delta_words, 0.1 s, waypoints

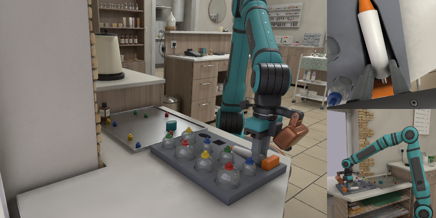R 282 338 640, 0 100 -1, 81 0 59, 27. Camera 1096, 1 30 95, 100 -2 0

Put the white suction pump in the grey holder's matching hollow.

R right 1 down 10 near 1 ccw 1 close 27
